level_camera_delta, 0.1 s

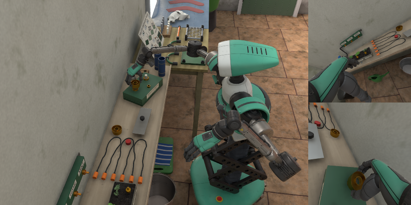R -150 1203 1550, 0 100 0, -89 0 -46, 52, tips 15 8 124, 24 75 125, 6 76 125, -10 43 56, -22 42 51. L 171 982 789, 0 100 0, 99 0 10, 96, tips 15 12 123, 21 -106 124, 4 -106 125, -13 -107 122, -28 -104 102. Base. Camera 1316, -1 66 75, 100 2 0

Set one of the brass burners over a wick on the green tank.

R500500499501500501485t501524497i499489498m500488497r500500500l501499501 B500500500
